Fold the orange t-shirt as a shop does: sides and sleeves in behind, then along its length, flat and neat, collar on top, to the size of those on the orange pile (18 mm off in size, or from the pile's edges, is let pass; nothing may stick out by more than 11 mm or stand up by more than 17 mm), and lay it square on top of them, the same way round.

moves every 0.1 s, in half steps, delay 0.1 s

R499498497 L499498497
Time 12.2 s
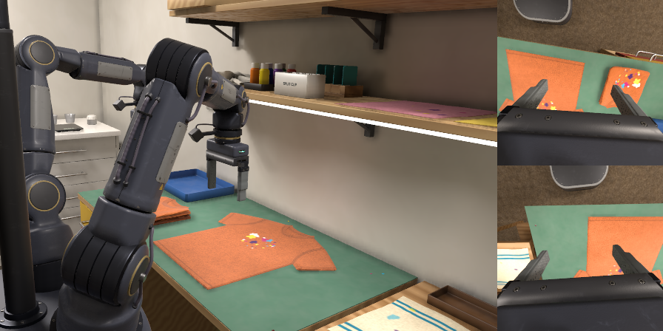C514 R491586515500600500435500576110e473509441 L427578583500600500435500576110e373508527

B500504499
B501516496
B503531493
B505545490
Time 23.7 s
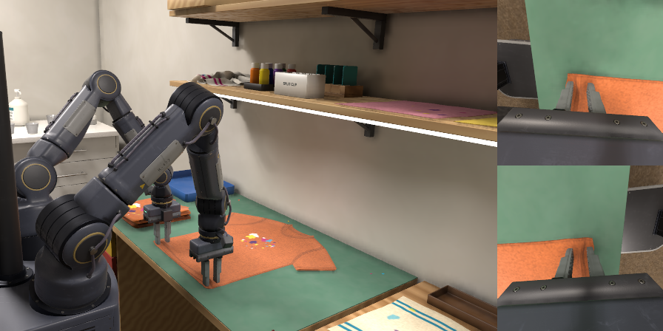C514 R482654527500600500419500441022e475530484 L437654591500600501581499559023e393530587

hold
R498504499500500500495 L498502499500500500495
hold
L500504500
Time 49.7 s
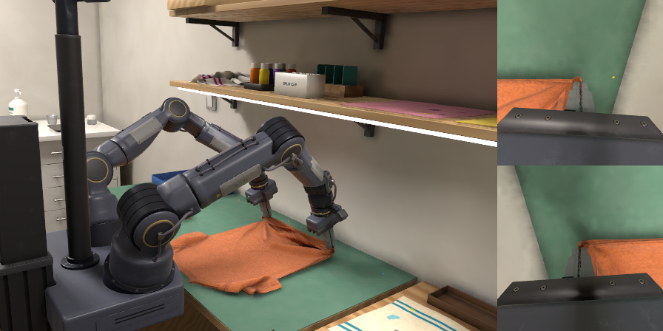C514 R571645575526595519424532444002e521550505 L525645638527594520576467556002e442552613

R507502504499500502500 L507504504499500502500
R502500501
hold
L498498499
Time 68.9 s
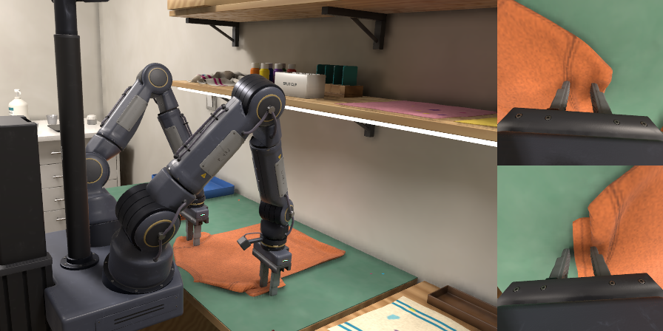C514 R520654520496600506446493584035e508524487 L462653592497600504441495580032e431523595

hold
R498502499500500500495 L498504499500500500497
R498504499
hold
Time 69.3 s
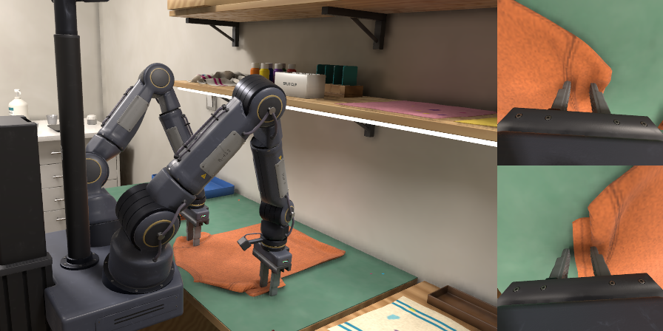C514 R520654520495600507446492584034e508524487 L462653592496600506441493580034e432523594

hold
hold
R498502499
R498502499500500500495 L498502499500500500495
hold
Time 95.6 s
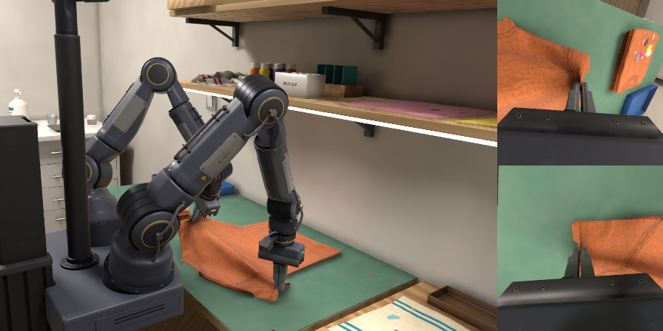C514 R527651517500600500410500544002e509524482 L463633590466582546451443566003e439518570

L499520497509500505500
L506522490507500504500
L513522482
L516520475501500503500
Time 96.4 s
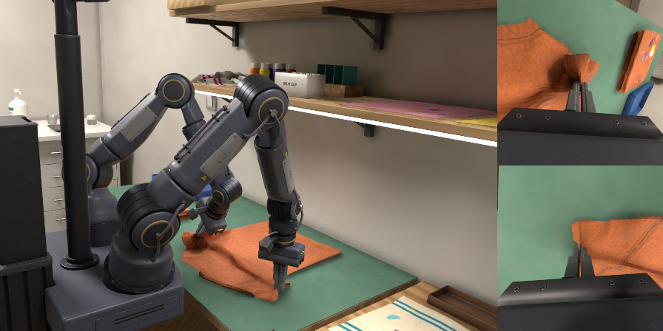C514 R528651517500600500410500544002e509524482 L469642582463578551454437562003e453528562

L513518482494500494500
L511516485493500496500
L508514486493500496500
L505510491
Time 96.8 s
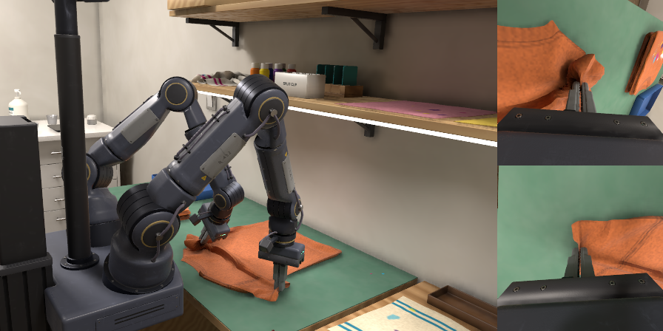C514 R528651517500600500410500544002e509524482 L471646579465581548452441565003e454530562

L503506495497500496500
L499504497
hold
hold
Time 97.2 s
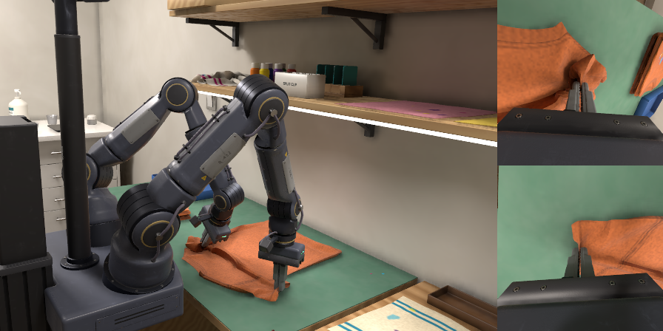C514 R528651517500600500410500544002e509524482 L472647578466582546451443566003e455530562

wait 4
L495498504
L490496510
L486496517
L482496524
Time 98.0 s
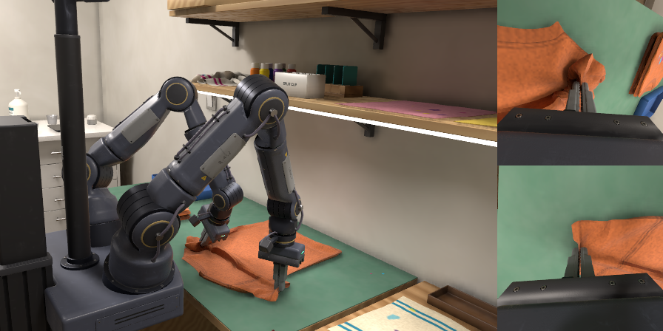C514 R528651517500600500410500544002e509524482 L471647579466582546451443566003e454530562

L479498525499500502500
L480498523
L481500521497500498500e487492527
L484500521494502494500
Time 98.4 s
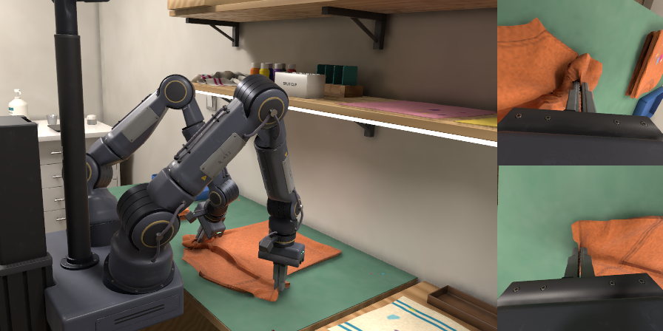C514 R528651517500600500410500544002e508524482 L467647585466583545451444567003e452528567

L484500521492500493500
L485500519492500493500
L484502516491500492500
L485504515491500492500
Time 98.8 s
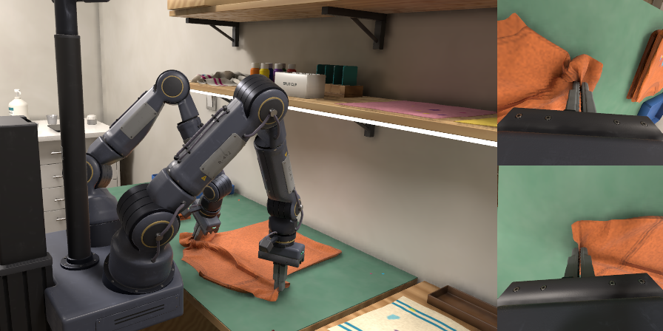C514 R528651517500600500410500544002e508524482 L464647589471587540449451570003e448525573

L488504514492500493500
L491504511493500496500
L493504508495500497500
L494504506495500497500
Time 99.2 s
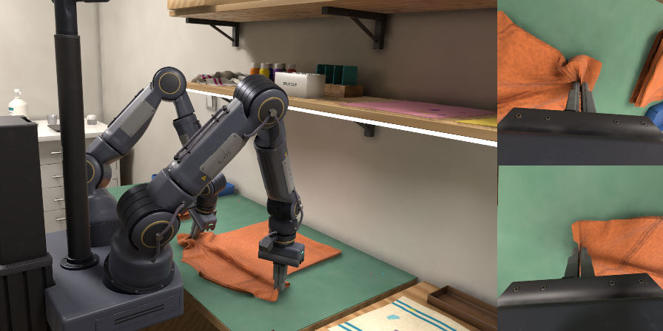C514 R527651517500600500410500544002e508524482 L462648591474590535447456573003e445524576

hold
hold
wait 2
L498492499
L498486499502500501500
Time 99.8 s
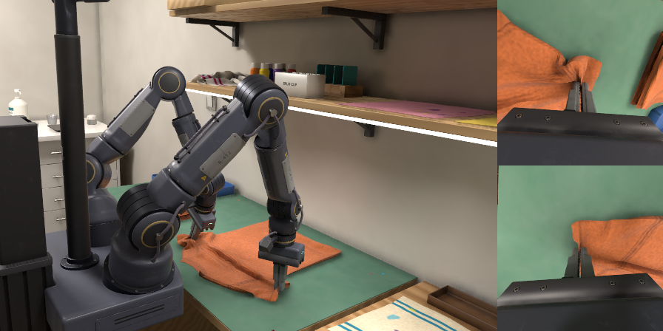C514 R528651517500600500410500544002e508524482 L462648592474591534447458573003e444524577

L497476496505500503500
L500466496507500504500
L500462496509500505500
L500460496509500508500
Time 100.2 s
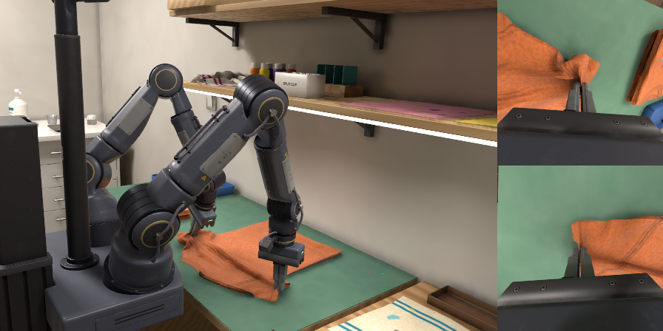C514 R527651517500600500410500544002e508524482 L462643591473589537448454572003e442521575

L500464496511500509500
L499470497513500510500
L498478499514500508500
L498482499512500507500
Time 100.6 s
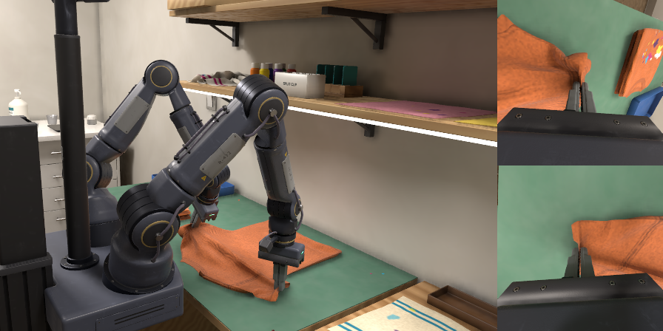C514 R527651517500600500410500544002e508524482 L462636590468584544450446568003e441520572

L498486499511500509500
L498492499513498510500
L498496499511498509500
L497500501511500509500
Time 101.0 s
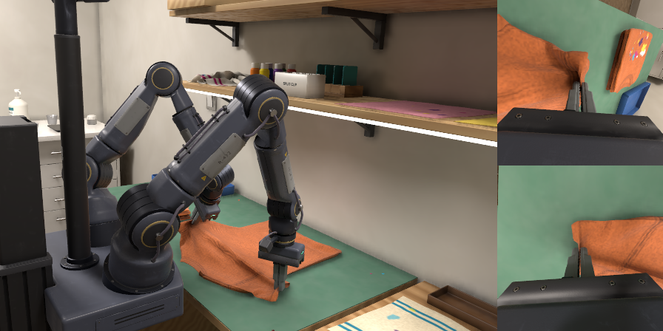C514 R528651517500600500410500544002e508524482 L463634590462577551454436562003e445522567

L495514504510500506500
L495528504509500505500
L497532501
L500528496
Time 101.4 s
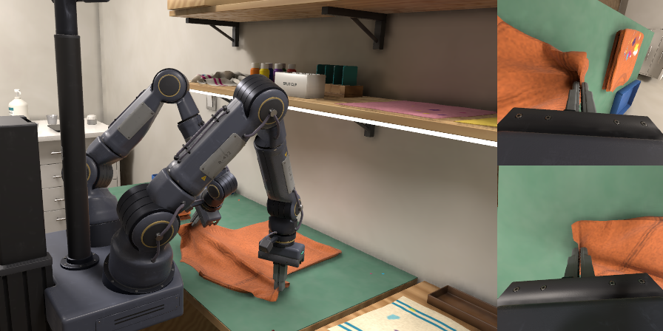C514 R528651517500600500410500544002e508524482 L462637591459572556457431558003e450525564

L508526486498500499500
L515524477495500497500
L517520473494500494500
L516518475494500494500
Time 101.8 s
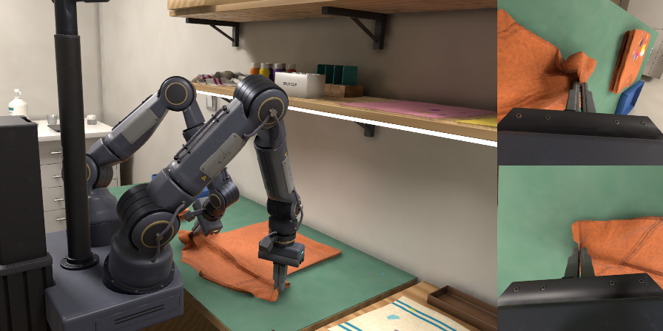C514 R528651517500600500410500544002e508524482 L465643587459573555456432559003e455530562

L514516478492500493500
L513514482491500492500
L508510486491500492500
L506508490492500493500
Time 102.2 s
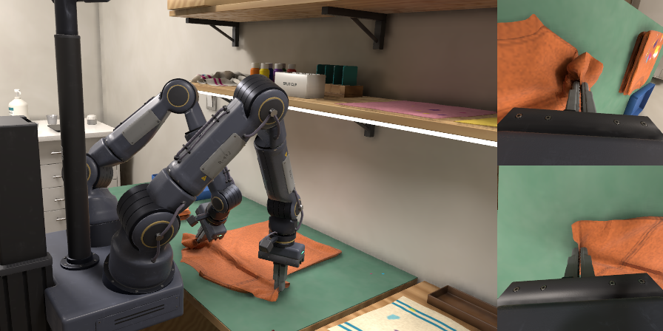C514 R528651517500600500410500544002e508524482 L468647583463578550453438562003e455531563

L504504493493500496500
L500502496
hold
L498500499
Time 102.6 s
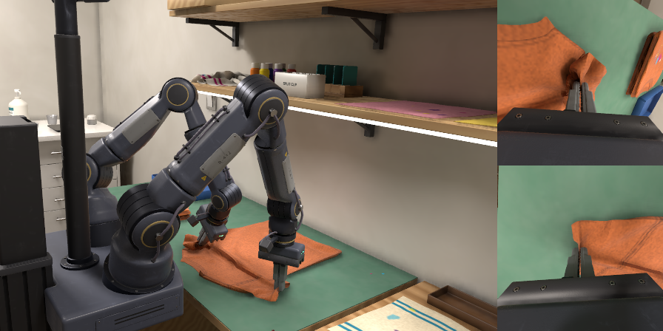C514 R528651517500600500410500544002e508524482 L469647581465581547452441565003e455531564

hold
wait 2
L498500499499500497500
L499500497
L503500495498502499500
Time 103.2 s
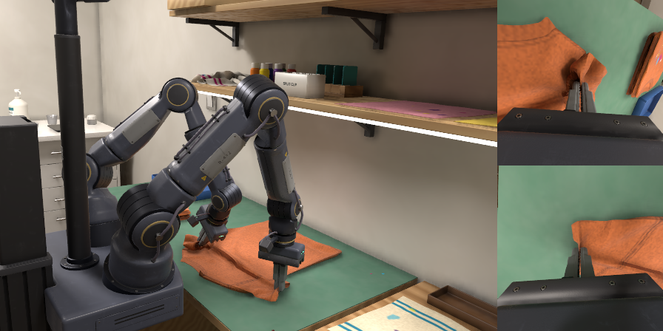C514 R528651517500600500410500544002e508524482 L469648581466581547451442565003e455530563

L505502491497502498500
L506502490496500495500
L506502490496500495510
L504500493495500497505
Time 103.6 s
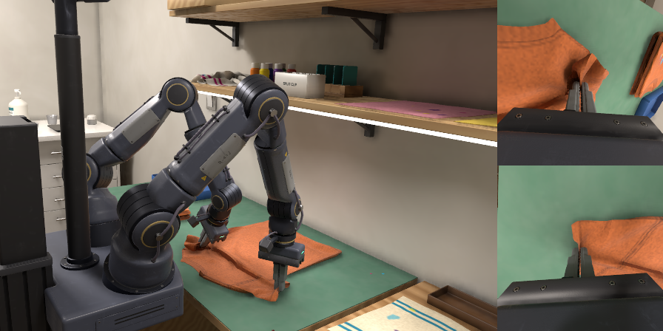C514 R528651517500600500410500544002e508524482 L471648579467583545451444567003e455530564

L499498497495500497512
L497496501494500494500
L497496501496500495515
L497494501495500497500
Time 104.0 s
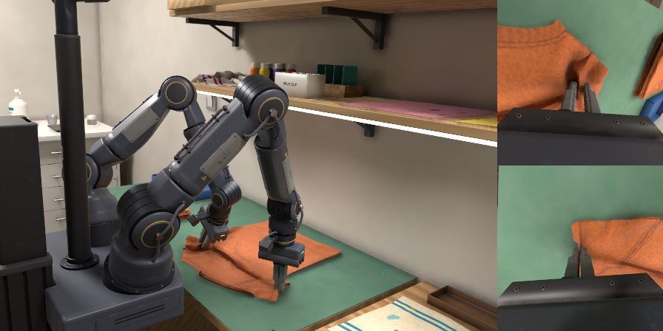C514 R528651517500600500410500544002e508524482 L471648579469585543449448568015e453529565

L498490499493500496505
L497480501489500491500
L496472503485500489504
L495464504485500487500
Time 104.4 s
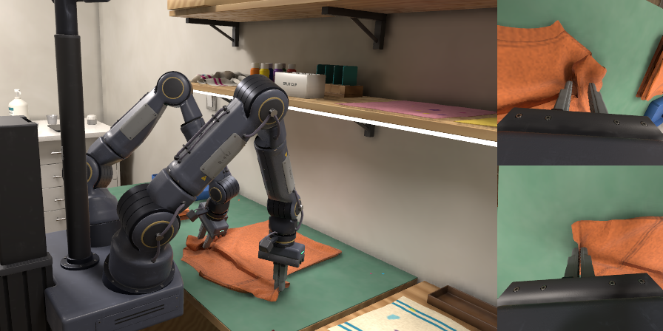C514 R528651517500600500410500544002e508524482 L471646579473588538448453571027e450526568

L494460503486500488503
L493462505484500488500
L493470508484500488500
L490476513484500488500
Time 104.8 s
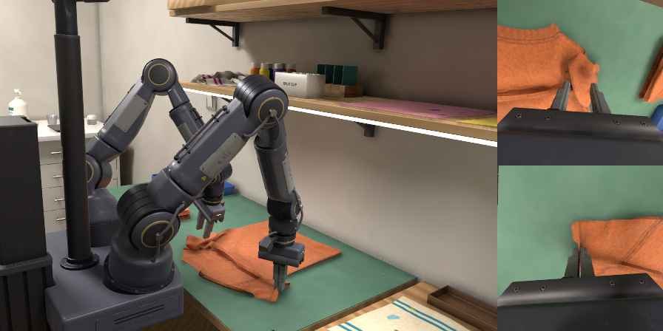C514 R527651517500600500410500544002e508524482 L470638580481594527444467576034e438519576

L487480518484500488500
L485484523484500488500
L484486528484500488500
L482488531485500487500
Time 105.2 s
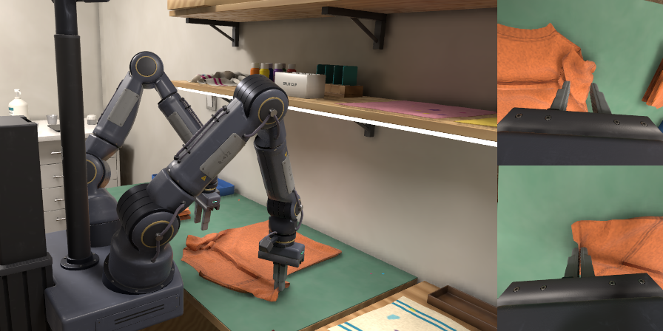C514 R527651517500600500410500544002e508524482 L468633584490599514442483580034e424514585

L480490535486500488500
L481492533487500490500
L484496528488500493500
L487498518491500495500
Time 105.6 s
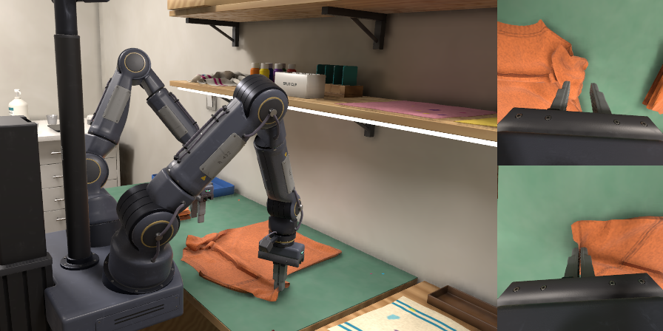C514 R527651517500600500410500544002e508524482 L465632591498600503441496581034e414513592

L491498511496500495500
L494498506
hold
hold
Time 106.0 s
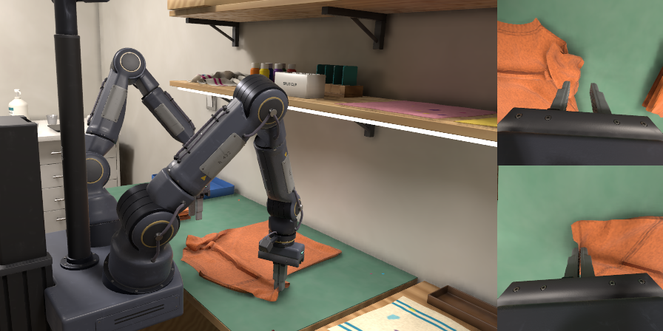C514 R527651517500600500410500544002e508524482 L463632594501600500441501581034e411513593

hold
hold
hold
L501500498
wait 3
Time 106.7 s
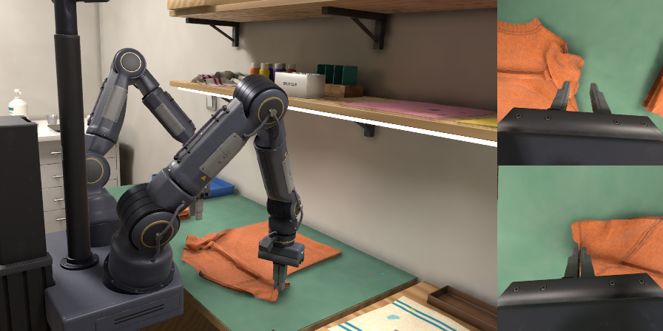C514 R527651517500600500410500544002e508524482 L464632594501600500441500581034e412513593

L500502500
L502506501498500499500
L503514504497500498500
L503520506497500498500
L505524507497500498500
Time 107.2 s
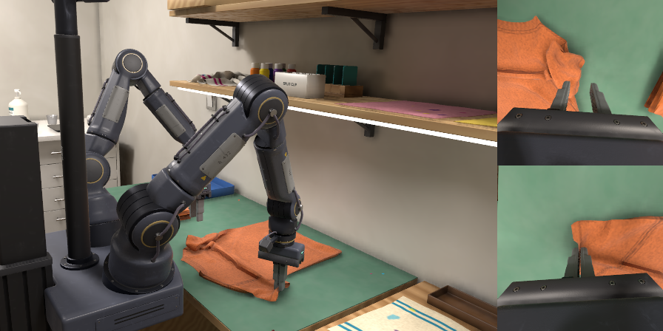C514 R527651517500600500410500544002e508524482 L464634594502600499441502581034e414515595

L506524506497500498500
L505526503497500498500
L505526503497500498500
L503526504497500498500
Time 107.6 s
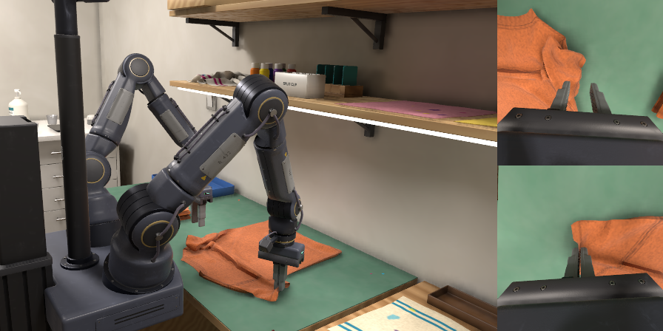C514 R527651517500600500410500544002e508524482 L466639595503600496441505581034e417518597

L502528501497500498500
L501528498
L501528498499500497500
L504528497499500497500
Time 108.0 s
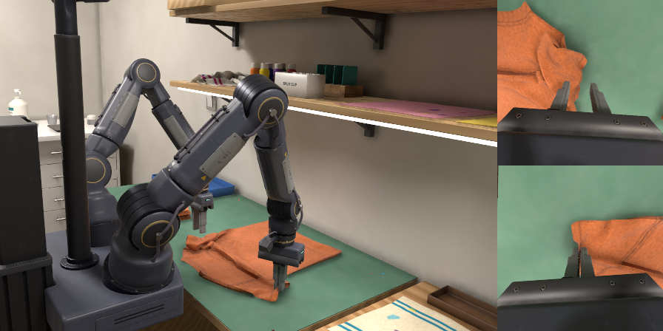C514 R527651517500600500410500544002e508524482 L466645596503600494441507580034e421521600

L502528497498500499500
L502522497
L501514498
L499506497
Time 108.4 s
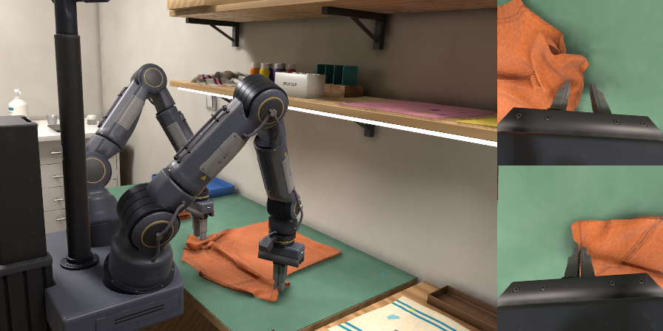C514 R527651517500600500410500544002e508524482 L467651595504600493441508580034e425525602

hold
hold
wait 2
L498500499
L498502499
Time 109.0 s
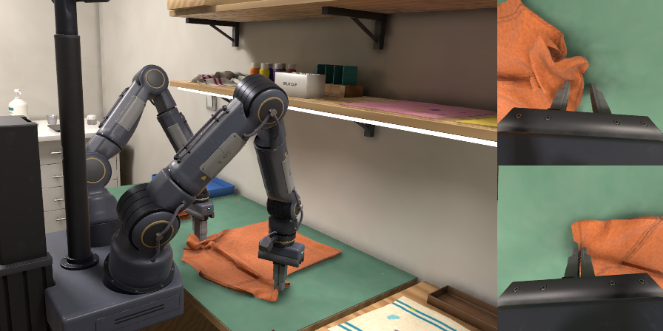C514 R527651517500600500410500544002e508524482 L467652595504600493441508580034e426525602

L498504499
L500504500
L500504500
L498504499
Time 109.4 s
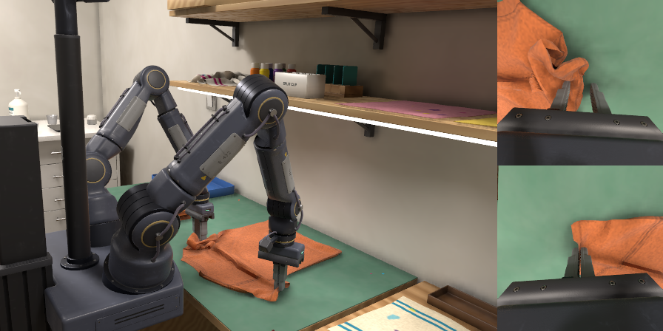C514 R527651517500600500410500544002e508524482 L467653595504600493441508580034e427526602

L499504497
L499504497
L498504499
L498504499
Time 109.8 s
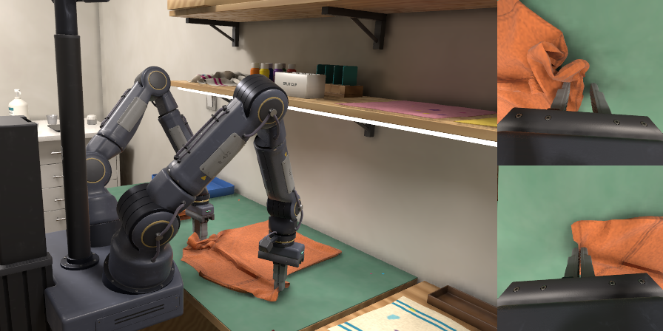C514 R527651517500600500410500544002e508524482 L467654595504600493441508580034e428526602

hold
hold
L498504499498500499492
hold
hold
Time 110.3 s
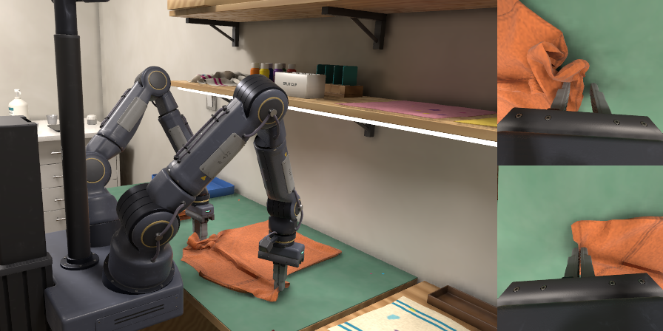C514 R527651517500600500410500544002e509524482 L467654595505600493441508580034e428526602

hold
L499502497
hold
L499502497498500499491
hold
